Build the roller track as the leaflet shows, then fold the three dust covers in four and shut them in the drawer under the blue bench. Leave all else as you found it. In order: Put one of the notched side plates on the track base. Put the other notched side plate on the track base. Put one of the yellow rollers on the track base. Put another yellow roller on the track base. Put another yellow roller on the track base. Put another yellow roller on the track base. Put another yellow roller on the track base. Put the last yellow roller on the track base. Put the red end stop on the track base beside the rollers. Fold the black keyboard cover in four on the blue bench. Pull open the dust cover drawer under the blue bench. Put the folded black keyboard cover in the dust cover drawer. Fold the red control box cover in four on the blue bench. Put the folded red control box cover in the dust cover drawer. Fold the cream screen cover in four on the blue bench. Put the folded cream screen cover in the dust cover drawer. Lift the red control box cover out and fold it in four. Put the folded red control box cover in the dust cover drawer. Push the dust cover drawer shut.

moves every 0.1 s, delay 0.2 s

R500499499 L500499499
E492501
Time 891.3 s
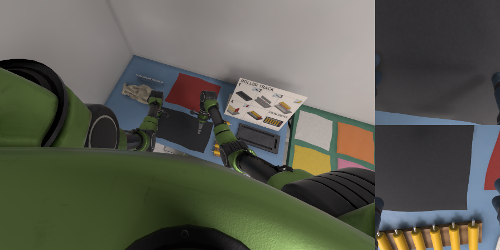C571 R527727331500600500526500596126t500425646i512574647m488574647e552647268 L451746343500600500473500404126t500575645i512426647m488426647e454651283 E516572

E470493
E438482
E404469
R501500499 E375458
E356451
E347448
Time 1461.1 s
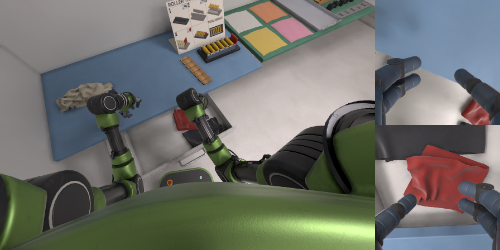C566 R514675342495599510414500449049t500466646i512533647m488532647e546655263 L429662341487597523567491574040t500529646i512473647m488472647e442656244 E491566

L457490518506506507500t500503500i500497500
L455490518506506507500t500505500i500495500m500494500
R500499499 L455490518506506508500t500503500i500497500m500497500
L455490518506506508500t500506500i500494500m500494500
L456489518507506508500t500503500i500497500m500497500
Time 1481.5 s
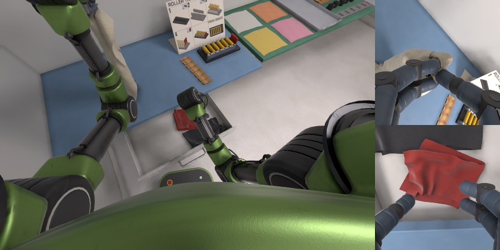C566 R511671350490599511417498444054t500464646i512535647m488535647e545654269 L425561385466571562543453577000t500506641i512494644m488494644e438614319 E491566

R481474516509482513500t500497500i500504500m500504500
R481474516509482514500t500496500i500504500m500504500
R481474517509482514500t500496500i500504500m500503500
R482475517509483514500t500496500m500503500
R482475517509483513500t500496500i500504500m500504500
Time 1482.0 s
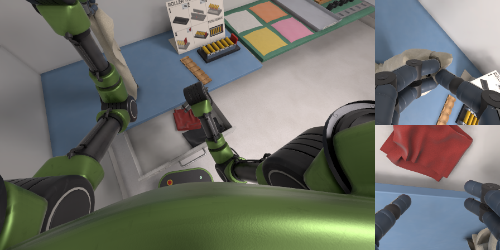C566 R503661357470594517433492426064t500459646i512540647m488540647e546654270 L425561385466571562543453577000t500506641i512494644m488494644e438614319 E491566

R482476517510484514500t500495500i500505500m500506500
R481477517510484515500
R481477517510485516500t500494500i500507500m500507500
R481477517511485516500i500505500m500504500
R481477517511486516500t500493500i500507500m500507500
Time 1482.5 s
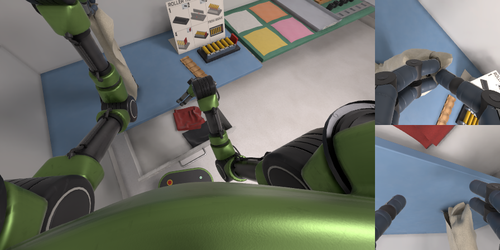C566 R495652364449584519453492412076t500453646i512546647m488546647e546653273 L425561385466571562543453577000t500506641i512494644m488494644e438614319 E491566

R481478517511486516500m500505500
R480478518511486516500t500493500i500508500m500508500
R482479517510487515500
R487484512508490512500
R493490507m500501499
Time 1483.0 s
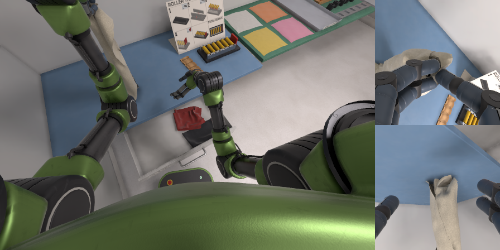C566 R487643371429568518473497404095t500443646i512556647m488556647e546653276 L425561385466571562543453577000t500506641i512494644m488494644e438614319 E491566

hold
hold
hold
hold
L501490499501500501500
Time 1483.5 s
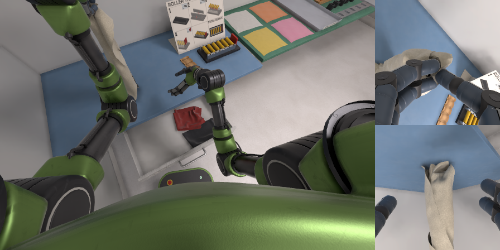C566 R484640373423561516480500402099t500442646i512558647m488558646e546652278 L425561385466571562543453577000t500506641i512494644m488494644e438614319 E491566

L501481499503501502500
L501472499504501503500
L501469498505501503500
L501467498505500503500
L501467498505500503500
L500467498505500504500
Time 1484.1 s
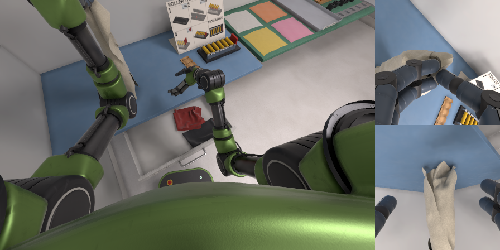C566 R484640373423561516480500402099t500442646i512558647m488558646e546652278 L425554385465568565545451575000t500506641i512494644m488494644e438610322 E491566

L500468498505501504500
L500468498505501504500
L501468498506501504500
L501468498506501504500
L501467498506501504500
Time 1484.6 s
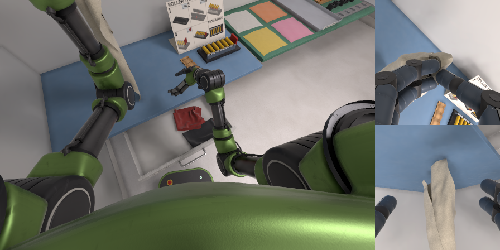C566 R484640373423561516480500402099t500442646i512558647m488558646e546652278 L425542385462562569548449571000t500506641i512494644m488494644e438602326 E491566

L501467498505501503500
L500468498505500503500
L500477498
hold
L500494499501500501500
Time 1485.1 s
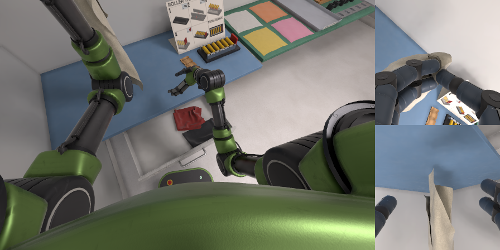C566 R484640373423561516480500402099t500442646i512558647m488558646e546652278 L426529385461555574551446567000t500506641i512494644m488494644e439594330 E491566

hold
hold
hold
L501499498
hold
